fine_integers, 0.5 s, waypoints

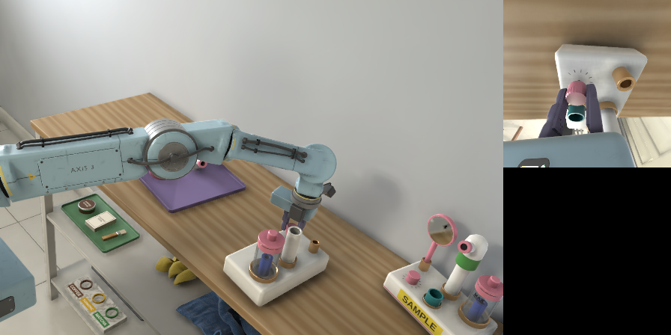R 708 -328 84, 0 0 -100, 18 -98 0, 27. Base. Camera -111 -779 818, 67 51 -53, 68 -72 17
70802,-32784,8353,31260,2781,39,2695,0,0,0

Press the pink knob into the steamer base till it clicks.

70899,-32806,7126,31259,2781,46,1863,-5,-1,-1
